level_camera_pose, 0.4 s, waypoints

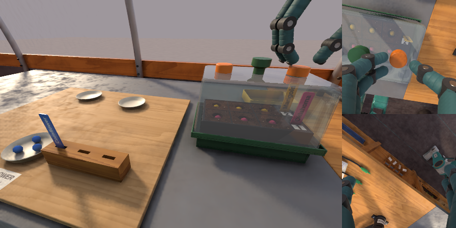R 516 -17 -196, 0 100 0, -89 0 -46, 126, tips 0 -75 146, 12 74 147, -12 74 147. L 216 32 262, 0 100 0, 99 0 -11, 31, tips 0 24 145, 12 -24 147, -12 -23 147. Base. Head 18 29. Camera 207, 0 48 88, 100 0 0
R629496201500600500411500454126t500500500i500500500m500500500 L554508316500600500599500489031t500500500i500500500m500500500 B500500500 E500500

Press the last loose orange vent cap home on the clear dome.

L554509316500600500599500489009t500489500i500511500m500510500
